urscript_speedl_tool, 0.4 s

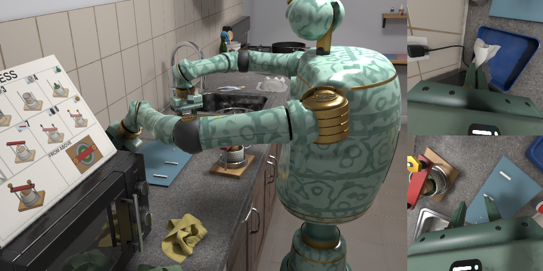R -79 540 1359, 0 100 0, -89 0 -45, 42. L -329 561 1160, -58 79 18, 75 61 -25, 3. Base. Camera 726, -1 39 92, 100 4 0

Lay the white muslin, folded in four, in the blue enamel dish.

speedl(in_tool([0.000, 0.000, 0.000, 0.00, 0.00, 0.00]), a=5) # right
rq_move(157) # right
speedl(in_tool([-0.005, -0.064, 0.062, 0.25, 0.00, -0.02]), a=5) # left
rq_move(255) # left
set_base([0.000, 0.000, 0.000])
